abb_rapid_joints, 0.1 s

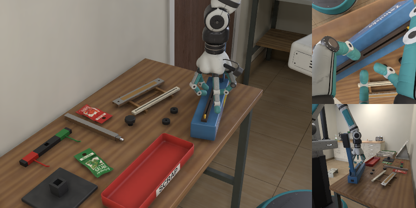R joints -45 31 124 0 25 11, 355 302 96, 0 0 -100, 83 56 0, 36, tips 0 -24 132, 110 -35 132, 16 22 132, -16 22 133, -112 -37 129. Torso joints 730. Base. Camera -346 1079 731, 66 -52 -54, -63 -78 -3
MoveAbsJ [-45.4,31.0,124.2,0.5,24.8,11.2], vmax, fine, tool0;
g_MoveTo 35.9;
Set_thumb [0.0,-23.9,132.3];
Set_index [110.0,-35.4,131.9];
Set_middle [16.0,21.8,132.3];
Set_ring [-15.6,21.8,132.7];
Set_little [-112.4,-36.6,129.5];
Set_torso [730.0];
Set_base [0.0,0.0,0.0];

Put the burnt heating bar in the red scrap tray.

MoveAbsJ [-45.3,34.5,122.8,0.5,22.6,11.0], vmax, fine, tool0;
g_MoveTo 30.4;
Set_thumb [0.0,-23.0,132.3];
Set_index [113.5,-36.5,128.4];
Set_middle [14.0,19.8,132.3];
Set_ring [-13.3,18.7,132.7];
Set_little [-112.0,-36.2,129.8];
